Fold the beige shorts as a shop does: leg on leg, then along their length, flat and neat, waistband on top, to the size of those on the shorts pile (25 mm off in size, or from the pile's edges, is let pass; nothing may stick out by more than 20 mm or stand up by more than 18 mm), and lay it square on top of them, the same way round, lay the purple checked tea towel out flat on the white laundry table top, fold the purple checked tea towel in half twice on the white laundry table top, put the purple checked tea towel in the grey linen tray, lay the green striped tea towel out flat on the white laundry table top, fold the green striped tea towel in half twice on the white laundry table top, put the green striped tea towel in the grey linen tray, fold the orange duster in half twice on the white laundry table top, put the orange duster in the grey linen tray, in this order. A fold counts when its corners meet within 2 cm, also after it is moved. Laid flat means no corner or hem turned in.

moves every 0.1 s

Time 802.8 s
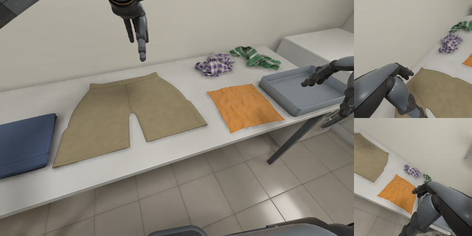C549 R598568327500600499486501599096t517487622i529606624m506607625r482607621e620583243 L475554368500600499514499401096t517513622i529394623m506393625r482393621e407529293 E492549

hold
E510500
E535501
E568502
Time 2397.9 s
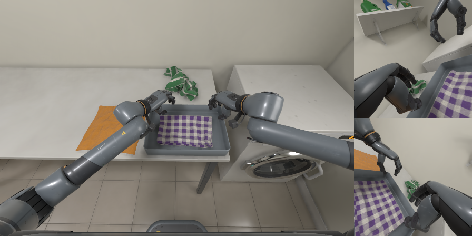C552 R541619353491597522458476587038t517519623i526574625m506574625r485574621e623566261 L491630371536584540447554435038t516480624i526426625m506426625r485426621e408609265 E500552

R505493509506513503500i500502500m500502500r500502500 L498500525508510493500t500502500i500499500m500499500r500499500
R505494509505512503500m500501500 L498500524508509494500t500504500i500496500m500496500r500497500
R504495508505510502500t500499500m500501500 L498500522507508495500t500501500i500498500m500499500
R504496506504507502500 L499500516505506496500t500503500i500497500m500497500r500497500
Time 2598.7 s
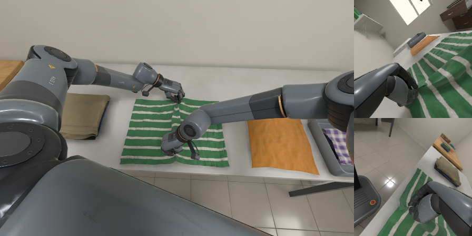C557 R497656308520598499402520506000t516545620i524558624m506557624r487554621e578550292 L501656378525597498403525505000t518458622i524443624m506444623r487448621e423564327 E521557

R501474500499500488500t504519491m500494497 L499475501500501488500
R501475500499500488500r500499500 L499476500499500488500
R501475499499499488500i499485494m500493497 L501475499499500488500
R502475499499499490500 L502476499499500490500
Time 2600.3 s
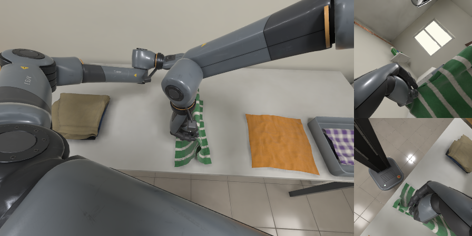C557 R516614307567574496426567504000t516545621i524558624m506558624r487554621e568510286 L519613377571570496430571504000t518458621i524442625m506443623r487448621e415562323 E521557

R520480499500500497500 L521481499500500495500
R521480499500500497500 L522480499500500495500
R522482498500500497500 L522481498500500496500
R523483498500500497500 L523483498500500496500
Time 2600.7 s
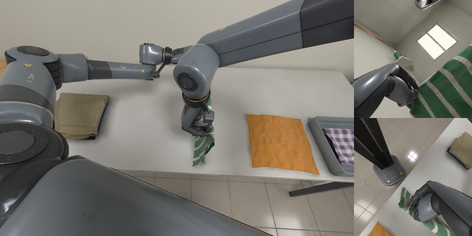C557 R525605306570571496429570504000t516546621i524558624m506558624r487554621e575504280 L529604376576565495435576504000t518458621i524442625m506443623r487448621e418562325 E521557

R524485498499500497500 L524485499500500496500
R525487499499500497500 L525487499500500495500
R526490499500501497500 L525490499500500495500
R525493499500500497500 L525494499500499496500
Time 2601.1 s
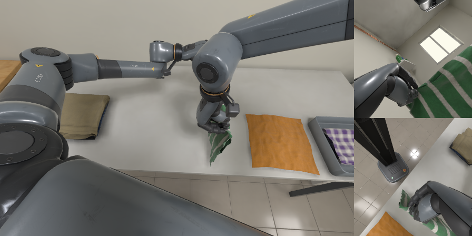C557 R536599306573568496432573504000t516546621i524558624m506558624r487554621e582501274 L539598375580560495440580504000t518458621i524442625m506443623r487448621e423565327 E521557

R525496499 L525496499500499496500
R525499498500500498500 L524499498500500497500
R525500498 L525500498500500497500
R526500499 L526500499500500497500
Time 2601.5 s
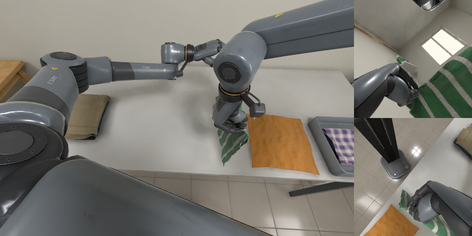C557 R548598305575566496434575503000t516546620i524558624m506558624r487554621e589500269 L551597375583556495444583504000t518458621i524442625m506443623r487448621e431569328 E521557

R526501499499500499500 L527501499500500497500
R527502498499500498500 L527501498
R526502498 L527502498500499498500
R524501498500500499500 L524502499500499497500
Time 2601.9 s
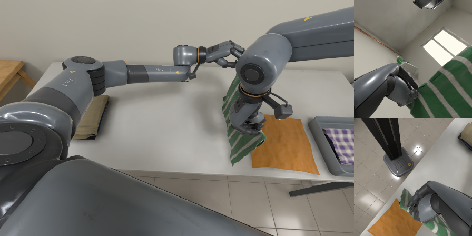C557 R558598304576565495435576503000t516546620i524558624m506558624r487554621e596501264 L561598374585553495447585504000t518458621i524442625m506443623r487448621e441573329 E521557

R521501499500500499500 L521502499
R517502499 L516501499500500498500
R511502499500500499500 L511501499
R505500500 L505501500
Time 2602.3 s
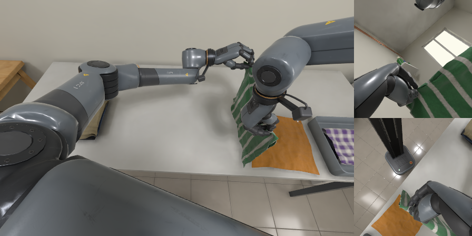C557 R567599304576565495436576503000t516546620i524558624m506558624r487554621e600502260 L570599374586550495450586503000t518458621i524442625m506443623r487448621e448576329 E521557

hold
hold
hold
hold
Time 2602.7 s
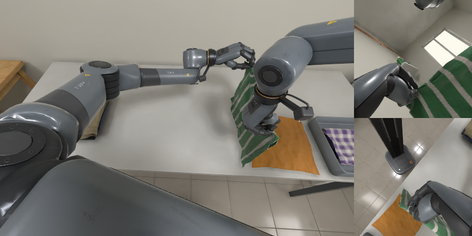C557 R568599304577564495436577503000t516546620i524558624m506558624r487554621e600502260 L571599374586550495450587503000t518458621i524442625m506443623r487448621e449576329 E521557

hold
hold
hold
hold
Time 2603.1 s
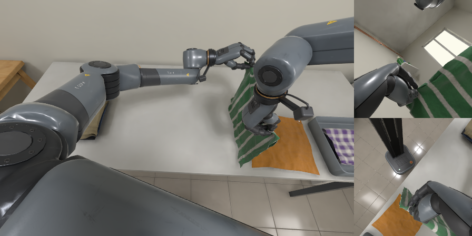C557 R568599304577564495436577503000t516546620i524558624m506558624r487554621e600502260 L571599374586550495450586503000t518458621i524442625m506443623r487448621e449576329 E521557

hold
hold
hold
hold
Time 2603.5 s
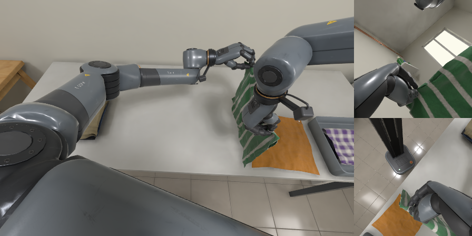C557 R568599304577564495436577503000t516546620i524558624m506558624r487554621e600502260 L571599374586550495450586503000t518458621i524442625m506443623r487448621e449576329 E521557

hold
hold
hold
hold
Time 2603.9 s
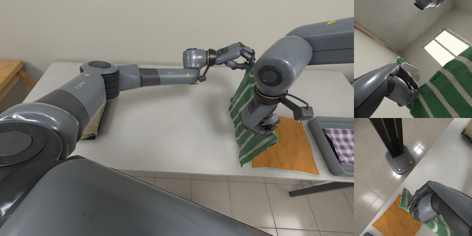C557 R568599304577564495436577503000t516546620i524558624m506558624r487554621e600502260 L571599374586550495450587503000t518458621i524442625m506443623r487448621e449576329 E521557

hold
hold
hold
hold
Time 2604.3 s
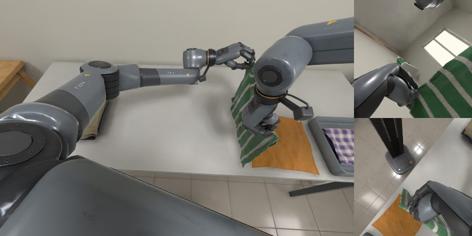C557 R568599304577564495436577503000t516546620i524558624m506558624r487554621e600502260 L571599374586550495450586503000t518458621i524442625m506443623r487448621e449576329 E521557

hold
hold
hold
hold
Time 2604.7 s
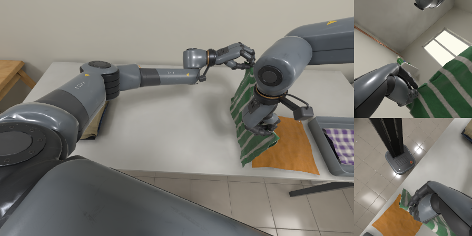C557 R568599304577564495436577503000t516546620i524558624m506558624r487554621e600502260 L571599374586550495450586503000t518458621i524442625m506443623r487448621e449576329 E521557

hold
hold
hold
R496502500 L496501500
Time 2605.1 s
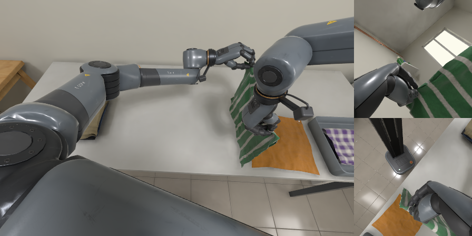C557 R568599304577564495436577503000t516546620i524558624m506558624r487554621e600502260 L571599374586550495450586503000t518458621i524442625m506443623r487448621e449576329 E521557

R491505500 L492504500500500499500
R486507500 L487507501
R482509501501500500500 L483509502500500498500e491501499
R481510501 L481510502e490502499
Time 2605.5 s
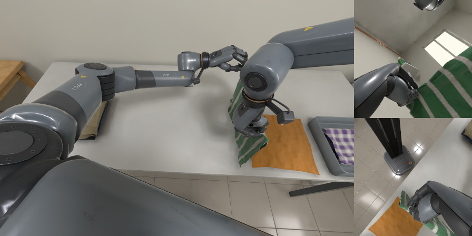C557 R561603304577564496436577503000t516546620i524558624m506558624r487554621e597502265 L565602374587548495452588503000t518458621i524442625m506443623r487448621e445577329 E521557

R481509501 L481510501499500498500e489505497
R481509500 L483510500499500498500
R481509500 L483509500500500498500
R481509501 L482508501
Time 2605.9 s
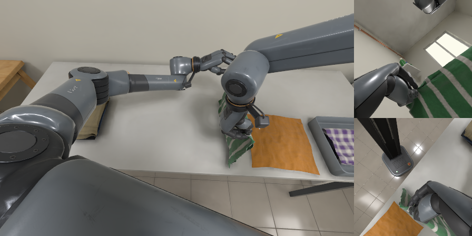C557 R553607305577564496436577503000t516546620i524558624m506558624r487554621e591504271 L557606375589546495454589503000t518458621i524442625m506443623r487448621e440579327 E521557

R481509501 L481509501
R481508501 L480508501
R480508501 L480508500
R480508500 L480508500
